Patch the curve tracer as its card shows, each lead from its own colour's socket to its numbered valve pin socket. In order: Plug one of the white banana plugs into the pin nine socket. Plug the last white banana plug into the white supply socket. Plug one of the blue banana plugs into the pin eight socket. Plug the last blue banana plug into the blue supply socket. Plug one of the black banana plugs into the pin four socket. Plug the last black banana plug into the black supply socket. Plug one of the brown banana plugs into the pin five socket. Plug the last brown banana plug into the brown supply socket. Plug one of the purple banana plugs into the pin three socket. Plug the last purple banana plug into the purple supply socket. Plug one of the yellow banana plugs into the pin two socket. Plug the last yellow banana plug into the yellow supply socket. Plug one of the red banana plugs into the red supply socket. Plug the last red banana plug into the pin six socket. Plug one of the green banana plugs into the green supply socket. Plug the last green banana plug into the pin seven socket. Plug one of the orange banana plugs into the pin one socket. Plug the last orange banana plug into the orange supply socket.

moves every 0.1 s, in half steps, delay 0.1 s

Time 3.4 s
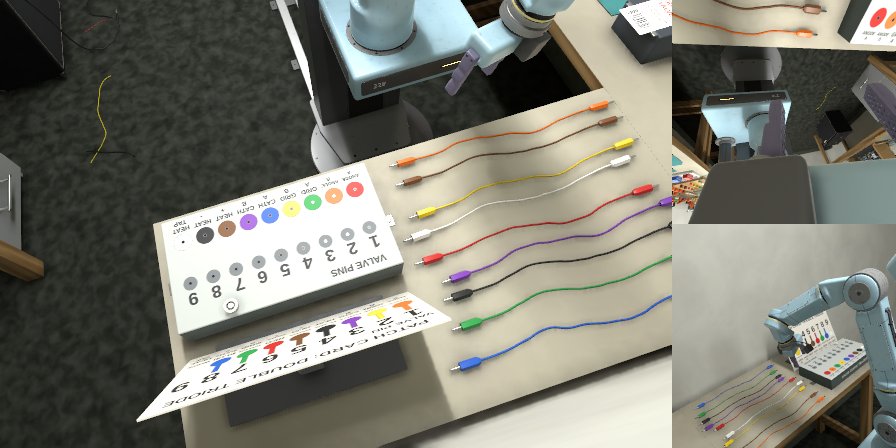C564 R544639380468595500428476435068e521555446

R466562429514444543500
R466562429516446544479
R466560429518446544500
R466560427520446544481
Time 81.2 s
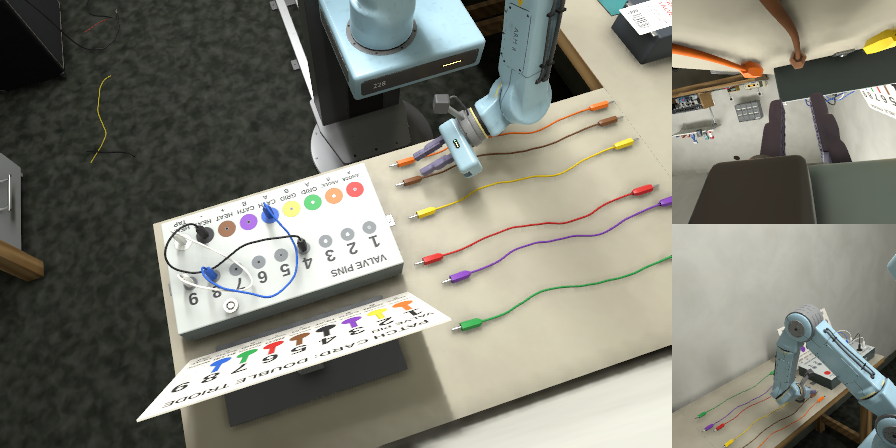C564 R522684372417550474530500405024e551582411

R489538489
R497526494500500500494
R500512496
R502504496
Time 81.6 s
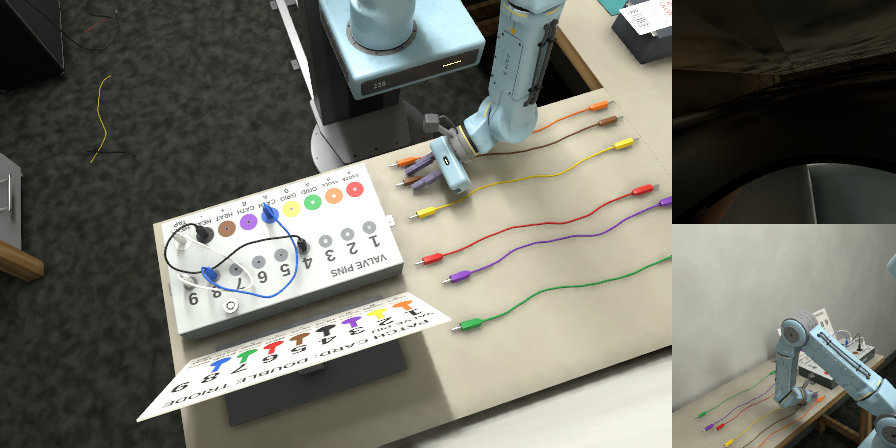C564 R520691369417550474530500405021e552589405

R500502496
hold
R500500500
R500500500500500500482
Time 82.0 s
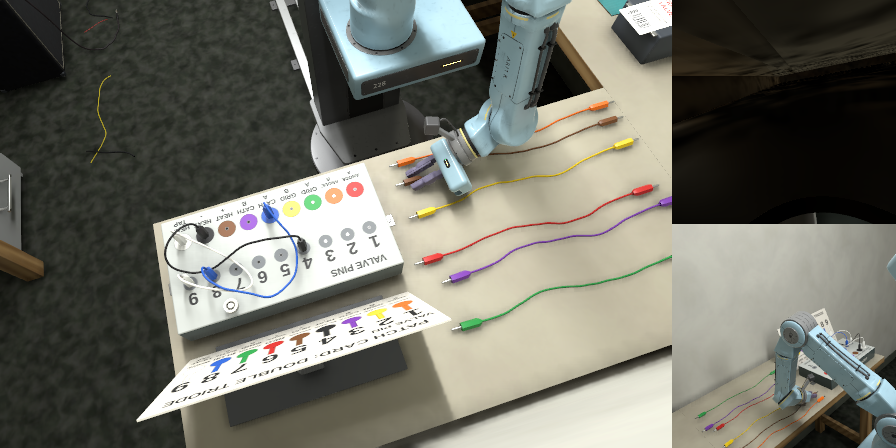C564 R520692368417550474530500405018e552589405

hold
hold
hold
hold
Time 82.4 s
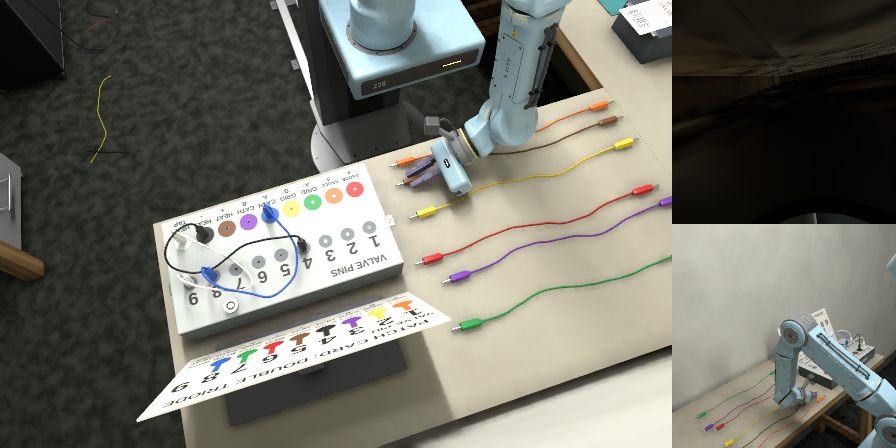C564 R520692368417550474530500405014e552589405

hold
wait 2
R500476500
R500446500
R500412500
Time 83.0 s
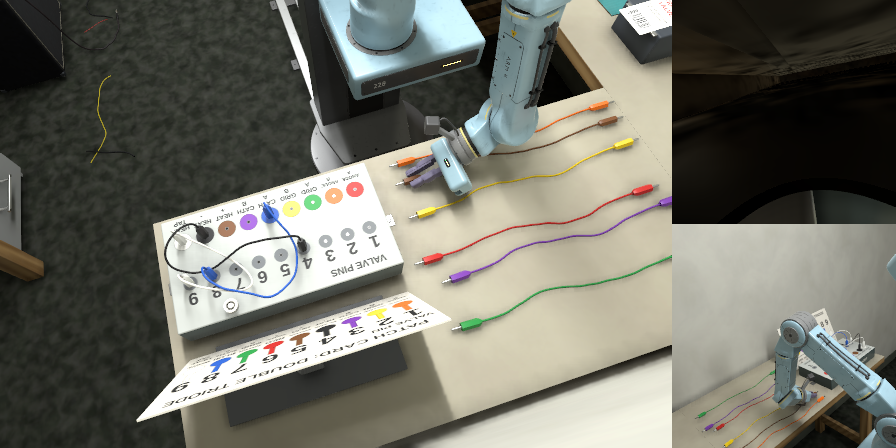C564 R520690368417550474530500405013e552588406

R500388496
R501374494
R501370490500502500500
R499368486
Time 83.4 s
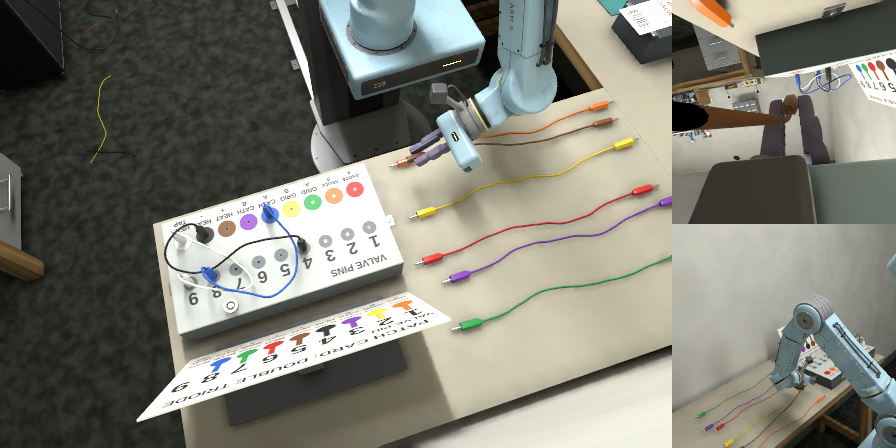C564 R520667368417550474530500405013e545573420

R499368484500500500500
R500368482
R500368480
R500368478
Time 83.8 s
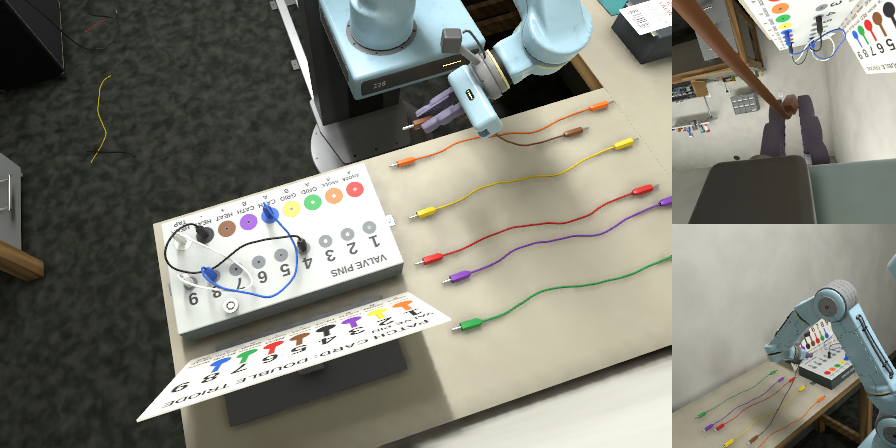C564 R520638365417550474530500404013e536561435

R500368480
R500368478
R496372478
R480374472500500500500
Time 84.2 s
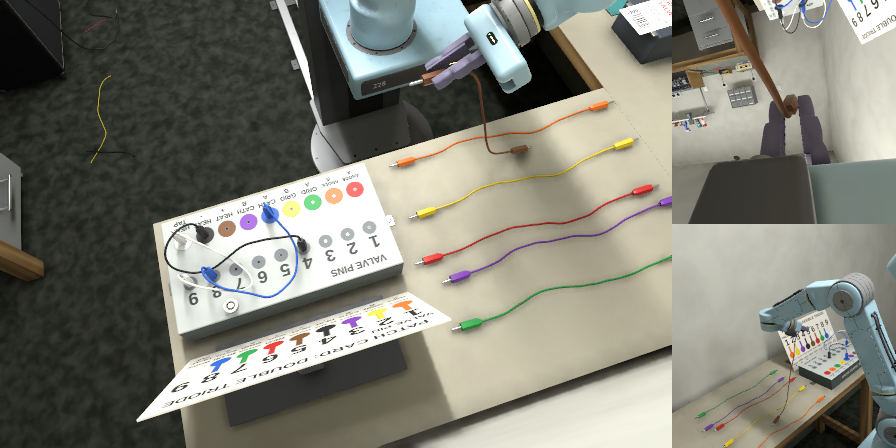C564 R520609360417550474530500404013e531557444

R456388468
R421420463
R393454457
R375478455
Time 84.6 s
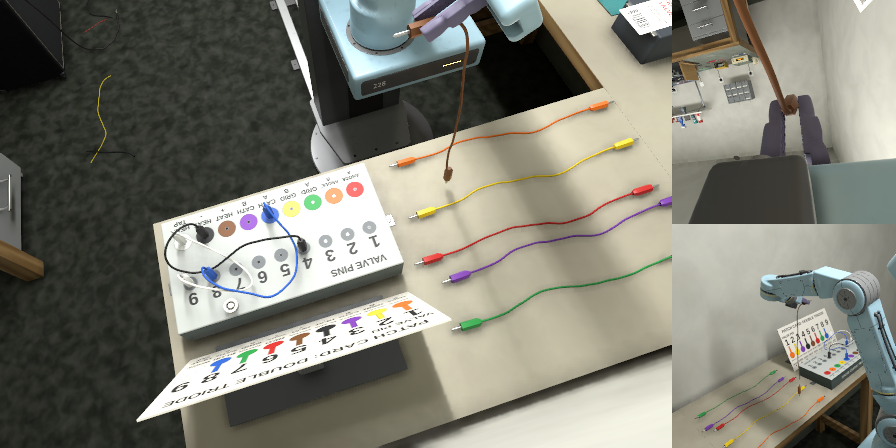C564 R510585354417550475529500404013e528556444

R373492457
R371496457
R371498457
R371498457
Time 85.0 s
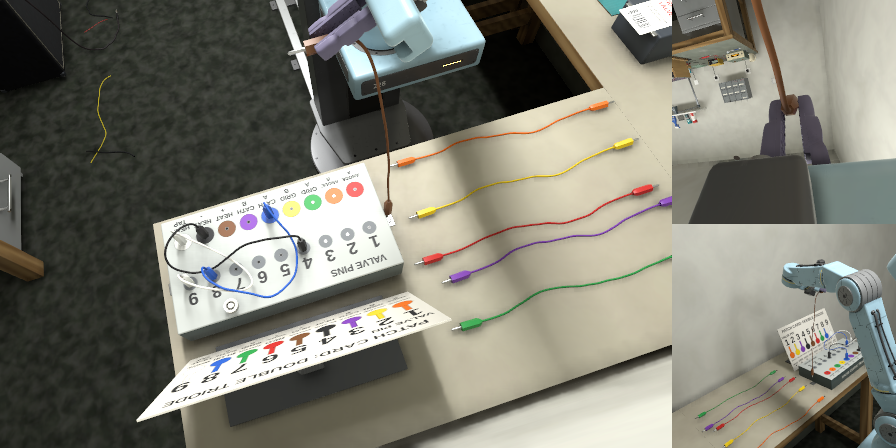C564 R482582345417550475529500404013e521557439

R371500459498500498500
R385518462489506483500
R398536467481514466500e440526451
R431562480476518450500
